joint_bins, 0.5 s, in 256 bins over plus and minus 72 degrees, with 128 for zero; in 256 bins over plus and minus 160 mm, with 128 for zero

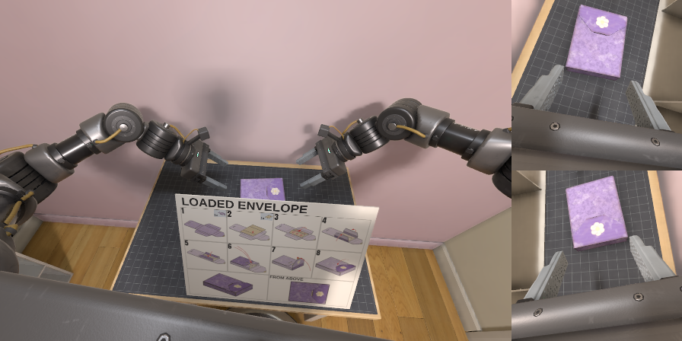R joints 76 29 -91 83 -51 21 -134, 548 -70 125, -12 67 -73, 98 18 0, 80. L joints 50 46 -55 106 -63 -1 -125, 504 169 126, 12 -67 -73, -98 -18 0, 80. Torso joints 784. Base. Camera 124 11 672, 60 9 -80, 15 -99 0

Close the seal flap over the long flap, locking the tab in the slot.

done
